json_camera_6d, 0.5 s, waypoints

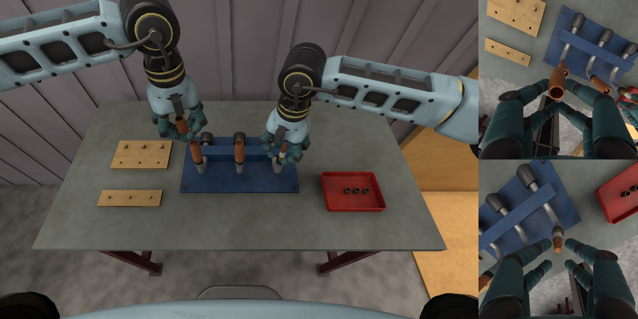R 102 -19 550, 0 55 84, 84 45 -30, 18, tips 18 -17 131, 19 17 131, -19 18 131, -19 -18 131. L -115 -60 482, 0 55 84, 92 -32 21, 16, tips 19 15 130, 19 -17 131, -19 -5 127, -19 5 127. Base. Head 0 57. Camera 634, 0 -55 -84
{"right": {"position": [0.102, -0.019, 0.550], "rotation": [0.538, -0.707, 0.460, 0.843, 0.448, -0.296], "gripper": 0.018, "thumb": [0.018, -0.017, 0.131], "index": [0.019, 0.017, 0.131], "middle": [-0.019, 0.018, 0.131], "ring": [-0.019, -0.018, 0.131]}, "left": {"position": [-0.115, -0.060, 0.482], "rotation": [-0.380, -0.772, 0.509, 0.925, -0.320, 0.206], "gripper": 0.016, "thumb": [0.019, 0.015, 0.130], "index": [0.019, -0.017, 0.131], "middle": [-0.019, -0.005, 0.127], "ring": [-0.019, 0.005, 0.127]}, "base": [0.000, 0.000, 0.000], "head": [0.003, 0.990]}

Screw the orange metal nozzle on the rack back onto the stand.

{"right": {"position": [0.124, -0.020, 0.551], "rotation": [-0.694, -0.604, 0.393, 0.720, -0.583, 0.377], "gripper": 0.018, "thumb": [0.018, -0.017, 0.131], "index": [0.019, 0.017, 0.131], "middle": [-0.019, 0.017, 0.131], "ring": [-0.019, -0.018, 0.131]}, "left": {"position": [-0.116, -0.061, 0.481], "rotation": [-0.380, -0.773, 0.508, 0.925, -0.320, 0.206], "gripper": 0.002, "thumb": [0.018, -0.015, 0.114], "index": [0.018, 0.029, 0.095], "middle": [-0.019, 0.026, 0.102], "ring": [-0.019, -0.026, 0.102]}, "base": [0.000, 0.000, 0.000], "head": [0.004, 0.990]}
